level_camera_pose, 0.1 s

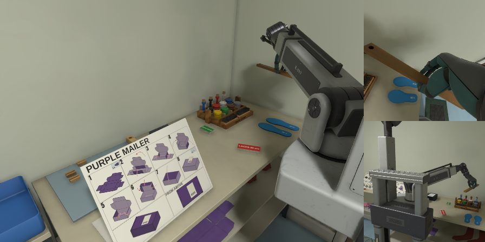R 498 334 1189, -7 99 12, 91 1 42, 21, tips 15 30 121, 24 66 123, 6 66 123, -8 29 64, -17 31 56. Base. Camera 675, -1 46 89, 100 2 0
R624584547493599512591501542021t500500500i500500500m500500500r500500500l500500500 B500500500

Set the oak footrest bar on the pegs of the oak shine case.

R622585549492599511587501549007t501514495i499492498m500493497r500500499l500500501
